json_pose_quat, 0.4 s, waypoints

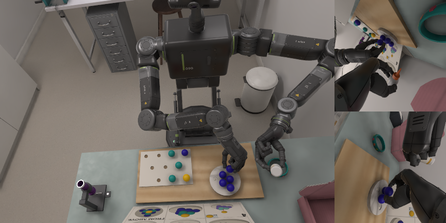R 541 100 72, 48 -26 -84, 48 88 0, 14, tips 15 26 124, 15 66 125, 7 45 63, -10 43 56, -22 42 51. L 568 231 163, 99 3 10, -7 90 42, 27, tips 15 -24 124, 23 -66 126, 7 -66 125, -10 -42 59, -21 -41 54. Base. Camera 845 -33 930, -56 -12 -82, -2 99 -13
{"right": {"position": [0.541, 0.100, 0.072], "rotation": [0.276, 0.239, 0.928, -0.071], "gripper": 0.014, "thumb": [0.015, 0.026, 0.124], "index": [0.015, 0.066, 0.125], "middle": [0.007, 0.045, 0.063], "ring": [-0.010, 0.043, 0.056], "little": [-0.022, 0.042, 0.051]}, "left": {"position": [0.568, 0.231, 0.163], "rotation": [0.721, 0.134, 0.658, 0.172], "gripper": 0.027, "thumb": [0.015, -0.024, 0.124], "index": [0.023, -0.066, 0.126], "middle": [0.007, -0.066, 0.125], "ring": [-0.010, -0.042, 0.059], "little": [-0.021, -0.041, 0.054]}, "base": [0.000, 0.000, 0.000]}

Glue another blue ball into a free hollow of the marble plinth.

{"right": {"position": [0.540, 0.102, 0.055], "gripper": 0.000, "thumb": [0.016, 0.037, 0.121], "index": [0.017, 0.054, 0.122], "ring": [-0.011, 0.043, 0.056], "little": [-0.021, 0.042, 0.051]}, "left": {"position": [0.568, 0.232, 0.163], "gripper": 0.012, "thumb": [0.016, -0.030, 0.123], "index": [0.023, -0.061, 0.125], "middle": [0.007, -0.065, 0.126], "little": [-0.021, -0.040, 0.054]}}
